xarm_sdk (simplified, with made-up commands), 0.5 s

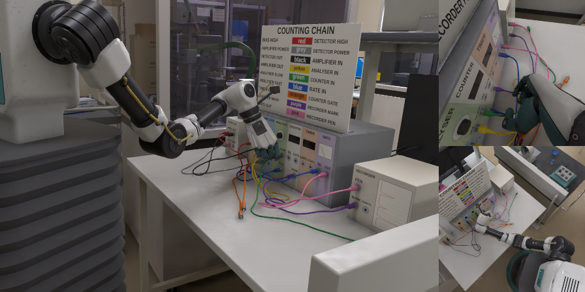R 597 -315 921, 59 3 -81, -49 -77 -40, 16, tips 17 25 106, 17 68 108, 6 44 74, -10 40 66, -21 39 59. Base. Camera -450 -824 1266, 79 54 -27, 57 -82 3
arm.set_servo_cartesian([597.2, -314.7, 920.8, -153.8, -26.2, -44.8])
arm.set_gripper_position(138)
arm.move_thumb(17.3, 25.2, 106.2)
arm.move_index(17.4, 68.2, 107.9)
arm.move_middle(6.2, 43.5, 74.0)
arm.move_ring(-10.2, 40.0, 65.8)
arm.move_little(-21.3, 38.7, 59.3)
base.move(0.0, 0.0, 0.0)

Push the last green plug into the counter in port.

arm.set_servo_cartesian([491.0, -391.6, 898.9, -163.4, -27.7, -54.8])
arm.set_gripper_position(141)
arm.move_thumb(17.3, 24.9, 106.3)
arm.move_index(17.4, 68.3, 107.9)
arm.move_middle(6.3, 43.5, 73.9)
arm.move_ring(-10.3, 39.9, 65.9)
arm.move_little(-20.9, 38.7, 59.4)
base.move(0.1, 0.0, 0.0)
